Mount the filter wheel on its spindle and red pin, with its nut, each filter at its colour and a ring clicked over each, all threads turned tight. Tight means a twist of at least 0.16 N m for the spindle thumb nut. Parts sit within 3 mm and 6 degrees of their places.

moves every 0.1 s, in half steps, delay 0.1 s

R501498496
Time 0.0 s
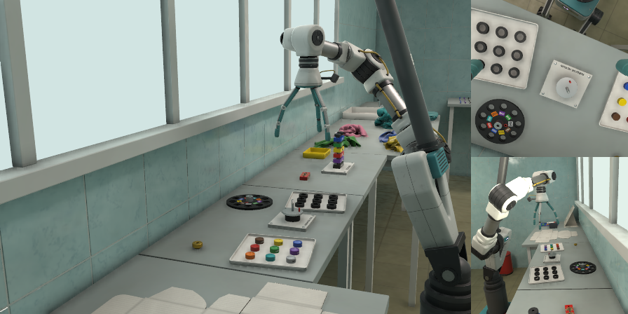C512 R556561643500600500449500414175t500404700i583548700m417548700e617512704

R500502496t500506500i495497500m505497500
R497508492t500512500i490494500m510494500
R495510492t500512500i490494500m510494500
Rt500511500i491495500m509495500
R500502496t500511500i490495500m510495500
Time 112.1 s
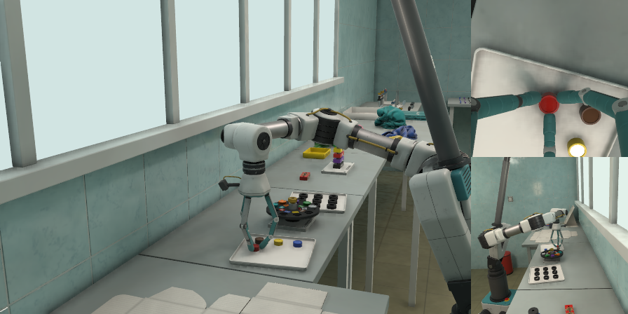C512 R511625576500600500550500587022t500482699i515508699m486508699e570555643

R518456548500492500500m519489492
R527446575500482500500
R533442597500466500500t500514495i481488492
R538444607500450500500e562488578
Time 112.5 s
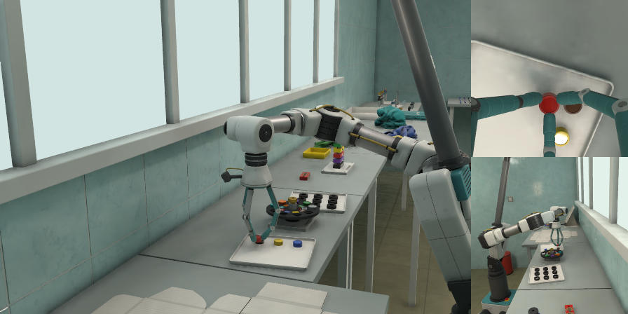C512 R513621580500600500548500588020t500483698i514508699m486508699e574553648

R538450611501442498500
R539454614501438498500
R541460615501438498500
R540468617501440498500
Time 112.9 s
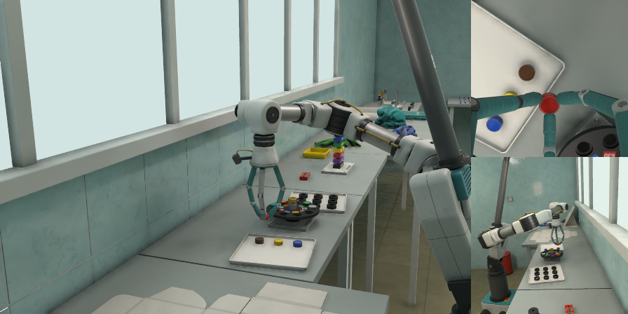C512 R519612599500600500521500598020t500483698i514508699m486508699e585551662

R538482607502452501500
R532498594502466501500
R522514564503480499500
R513520537
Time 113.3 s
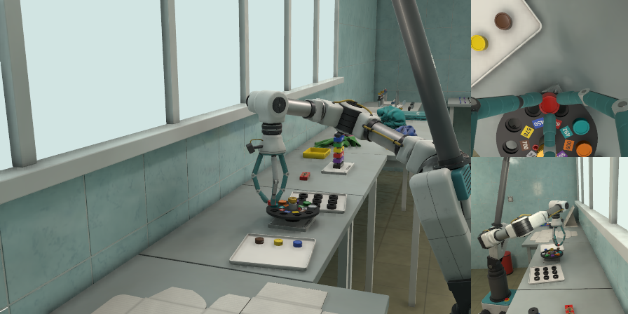C512 R527608621499600500486500599020t500483698i514508699m486508699e597553673

R506516513
hold
hold
hold
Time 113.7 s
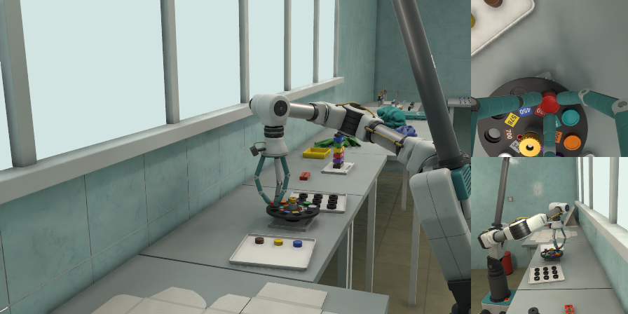C512 R528611626500600500482500598020t500483698i514508699m486508699e600556676

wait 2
R501504498e505502504
R501512498e505504504
R501518498
R501518498
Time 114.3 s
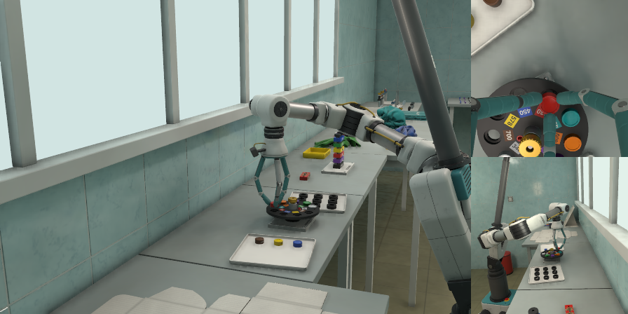C512 R528612626500600501482499598020t500483698i514508699m486508699e600555676

R501514496
R501508498t500510497i485490494m515491494
R501504498t500503499i495497498m505497498
Rt500499500i501500500m499500500
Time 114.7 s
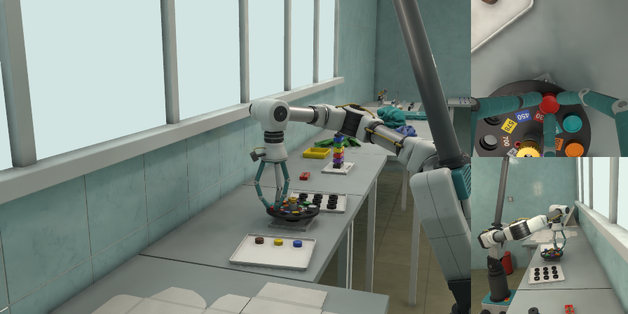C512 R528615626500600501482499598020t500483698i514508699m486508699e600557676

Rt500499500i501501500m499501500
Rt500499500i501501500m499501500
Rt500498500i502501500m498501500
Rt500496500i503502500m497502500
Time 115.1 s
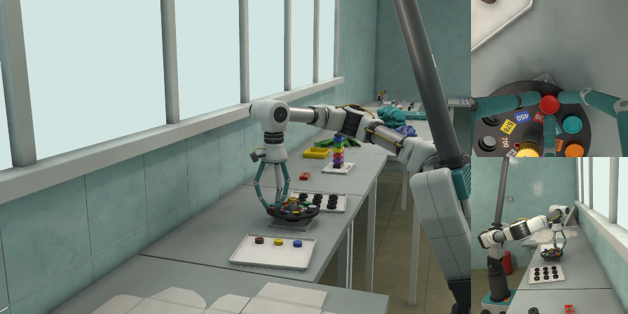C512 R528615626500600501482499598024t500481698i516510699m484509699e600557677

Ri504502500m496502500
R500496494
R503486486t500499501i502501500m498501500
R507476471t500499501m498501500
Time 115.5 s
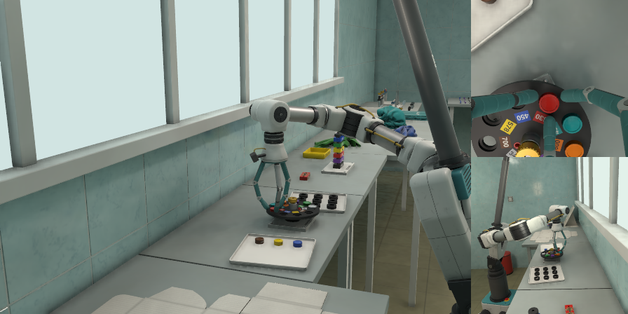C512 R528615626500600501483499598033t500477698i520512699m481511699e600557677

R518472436500504500500t500499501i501500500
R527476403500508500500
R535488378500512500500
R538498371500516500500
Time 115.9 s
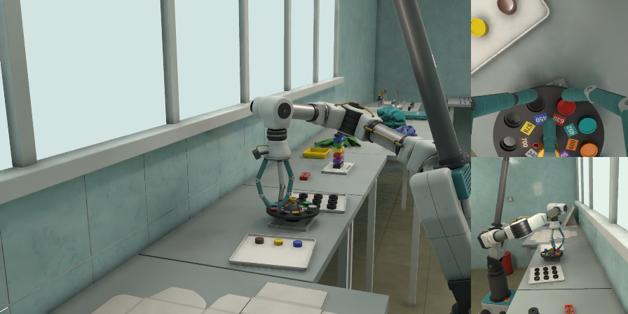C512 R531611618500600501484499599036t500476700i521512699m479512699e597554674

R539510367500518500500e457484457
R538518371500518500500e452486451
R534530380498516499500e454496454
R529538398498512499500e458506460
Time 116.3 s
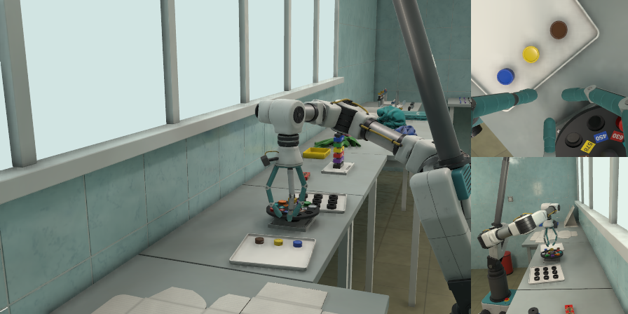C512 R537612596500600501494499600036t500476700i521512699m479512699e589551666

R521540429
R514536458
hold
R502510494
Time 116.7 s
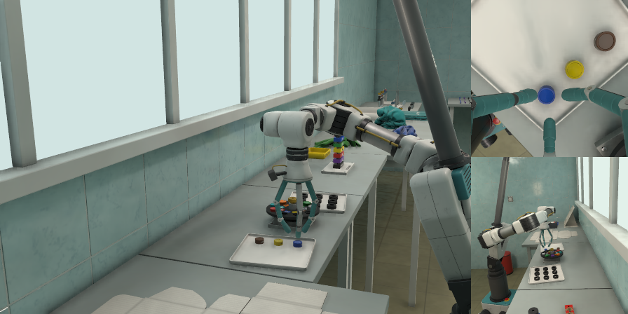C512 R541619582500600501499499600036t500476700i521512699m479512699e583551659

hold
hold
R501508498
R501520498
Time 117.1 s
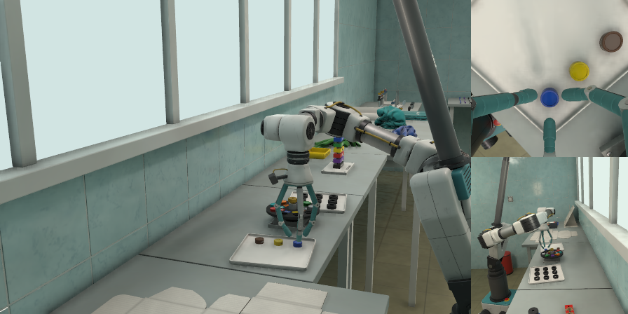C512 R541621581500600500499500600036t500476700i521512699m479512699e582552659

R501526496
R500522496t500503500i498499500m502499500
R500514496t500505500i496498500m504498500
R499508497t500505500
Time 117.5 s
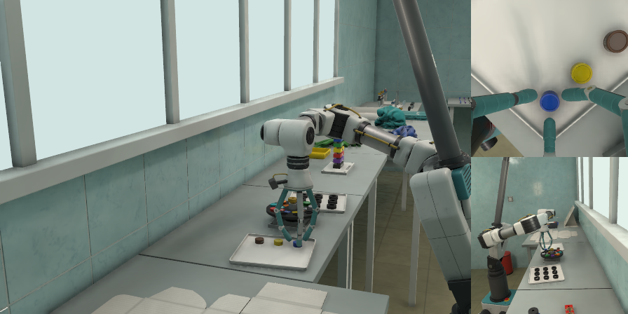C512 R541624581500600500499500600036t500476700i521512699m479512699e582554660

R501504498t500505500i496498500m504498500
Rt500505500i496498500m504498500
Rt500505500i496498500m504498500
Rt500501500i499499500m501499500
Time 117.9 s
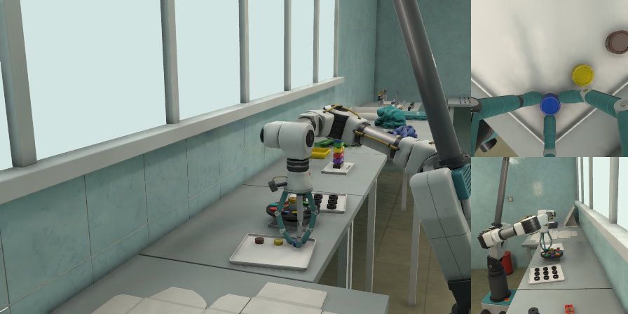C512 R541626581500600500499500600024t500483700i516509699m484510699e582555660

Rt500507497i491495497m508495497
R501496498t500513495i484490494m516490494
R500486504t500517493i479488491m521487491
R499472513t500515494
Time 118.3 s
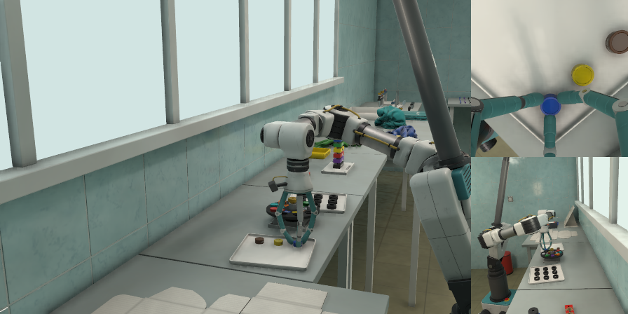C512 R541626581500600500499500600020t500486699i515509699m485509699e582555660

R494454536500486500500i480488491
R489442562500468500500t500514495
R484436586500440500500m521488491
R483438599500418500500e549504549
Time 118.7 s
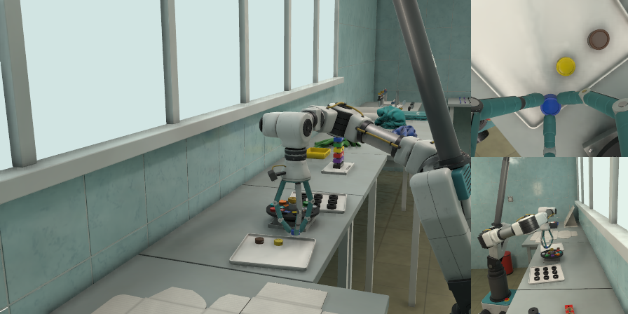C512 R540619587500600500492500600020t500486698i514509699m485509699e585553663

R483444603500404500500e548508547
R483452605502402501500
R483468599502418501500
R486488587502440501500
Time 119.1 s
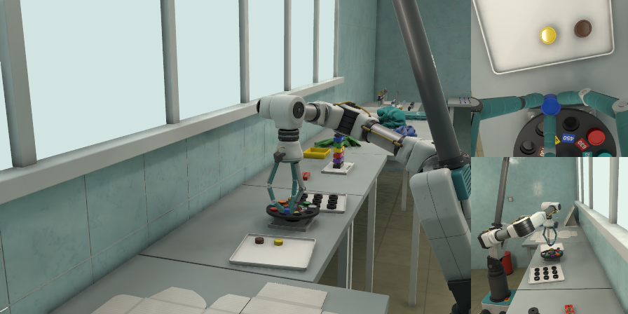C512 R537610604500600500444500583019t500486698i514509699m485509699e594554671

R489508560502466501500
R494516532
R498514510503494499500
hold
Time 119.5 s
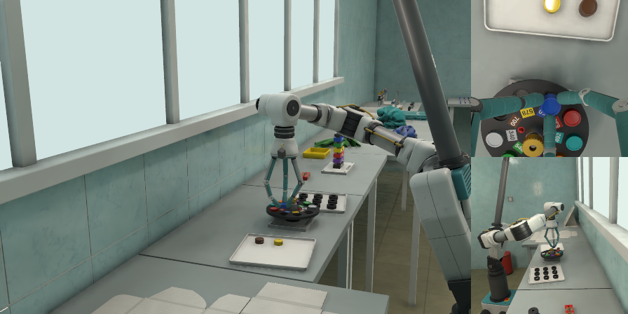C512 R535610617500600500424500565019t500486698i514509699m485509699e598557676

hold
hold
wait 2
Rt500513496i480488491m522489491
R500496496
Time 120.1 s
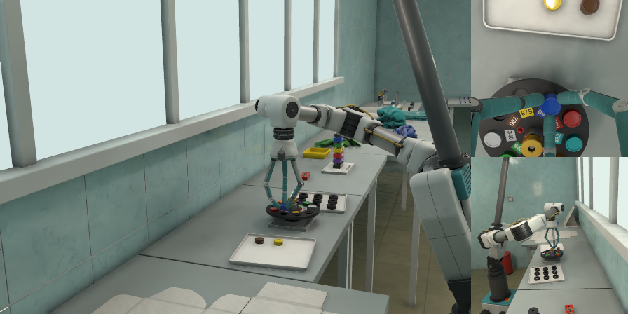C512 R535611617500600501423500564019t500486698i514509699m485509699e598558676

hold
hold
hold
hold
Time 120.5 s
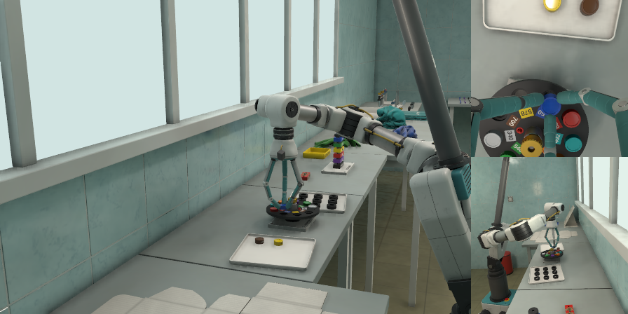C512 R535610617500600501423500564020t500486698i514508699m485509699e598558675

R503506499
R502514501i479489491m521489491
R502518501
R503518499
R501512496
